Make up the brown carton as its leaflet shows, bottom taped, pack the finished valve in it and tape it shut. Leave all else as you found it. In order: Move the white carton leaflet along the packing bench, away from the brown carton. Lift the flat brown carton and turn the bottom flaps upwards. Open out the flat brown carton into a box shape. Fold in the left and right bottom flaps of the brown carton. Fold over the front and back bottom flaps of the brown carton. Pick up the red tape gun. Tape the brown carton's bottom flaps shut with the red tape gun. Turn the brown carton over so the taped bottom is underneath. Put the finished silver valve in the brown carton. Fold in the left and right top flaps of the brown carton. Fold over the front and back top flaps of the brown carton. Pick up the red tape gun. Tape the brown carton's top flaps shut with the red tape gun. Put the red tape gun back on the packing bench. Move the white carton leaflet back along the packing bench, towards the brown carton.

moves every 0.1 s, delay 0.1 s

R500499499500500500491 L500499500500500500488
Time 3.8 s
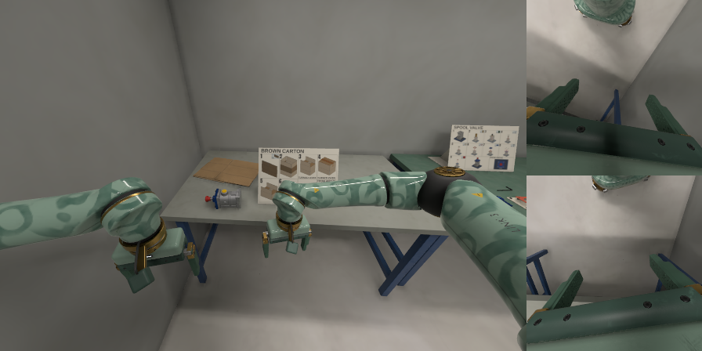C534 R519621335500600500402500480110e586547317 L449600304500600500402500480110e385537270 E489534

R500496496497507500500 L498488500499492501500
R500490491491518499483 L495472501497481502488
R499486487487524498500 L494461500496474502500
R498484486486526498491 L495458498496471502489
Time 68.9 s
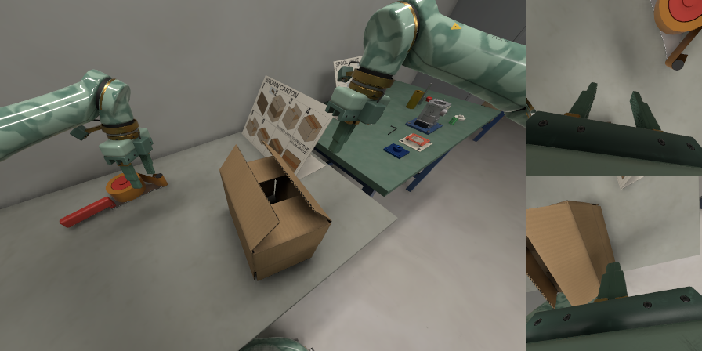C546 R543560336481598491590521539000e608524297 L413590337494598481491518598055e386536282 E497546

L442515507500473513500
L442513509501473513500
L443508512503474514500
L443502514504475515500
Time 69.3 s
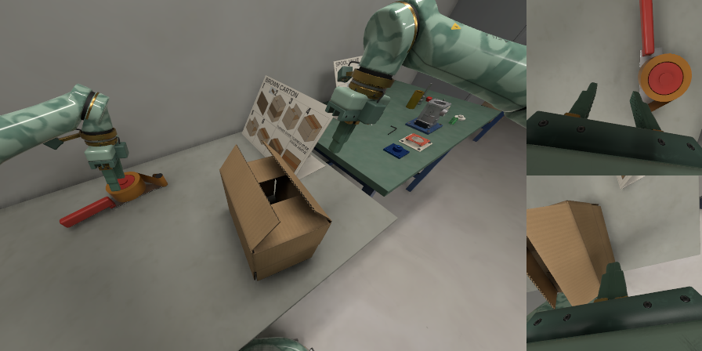C546 R543560336481598491590521539000e608524297 L388596341485596476449514585055e387538283 E497546

L454506510504481512500
L470517503503489508500
L481527496502496505500
L488531493
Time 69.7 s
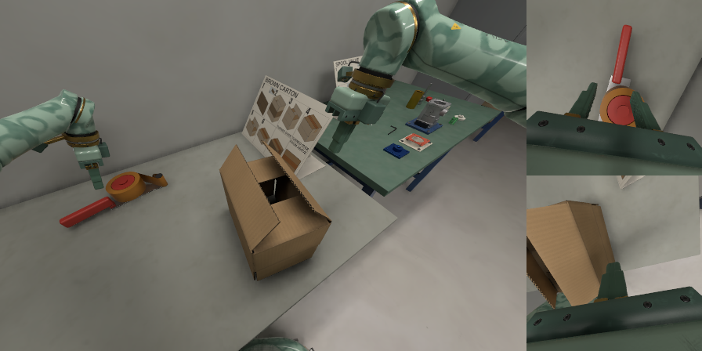C546 R543560336481598491590521539000e608524297 L370602344477594475429502571055e390542285 E497546

L493523494
hold
hold
hold
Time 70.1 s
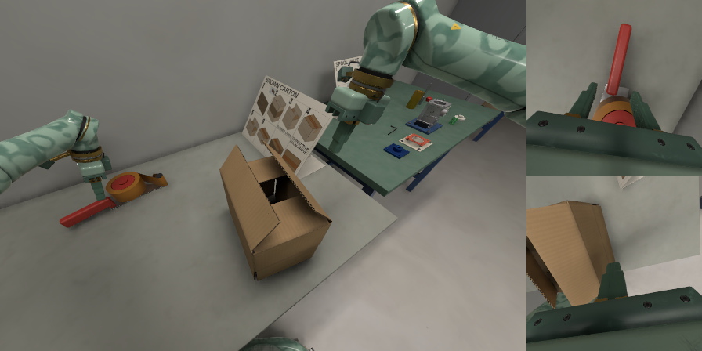C546 R543560336481598491590521539000e608524297 L368609342476594476429500571055e389545284 E497546

L497507498
L495516496
L494520495
L495520494
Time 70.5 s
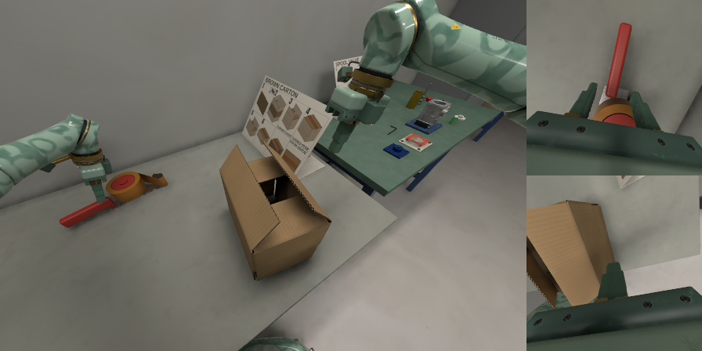C546 R543560336481598491590521539000e608524297 L366614341476594476430500571055e389548284 E497546

L495520494
L495520494500500500491
L495518495
L496513496
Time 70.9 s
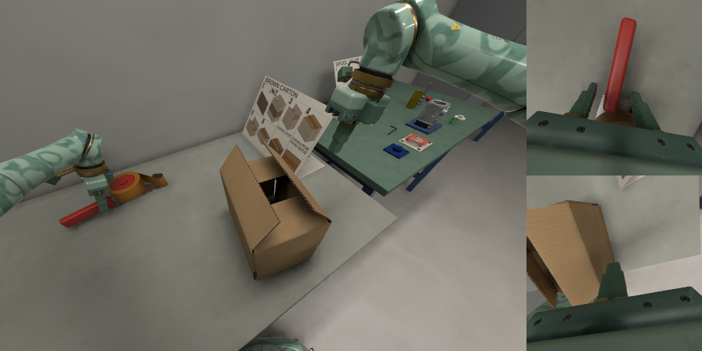C546 R543560336481598491590521539000e608524297 L364623338476594475429501571046e389553283 E497546

L498506498
hold
hold
L500500499500500500477
hold
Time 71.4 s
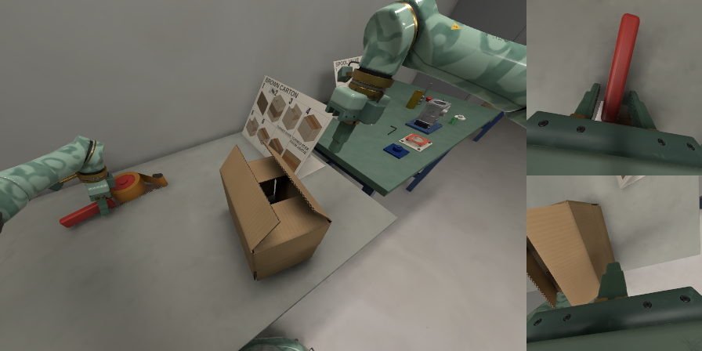C546 R543560336481598491590521539000e608524297 L363626338476594476429500571046e390554283 E497546

hold
L500499500
L500499500501500500477
hold
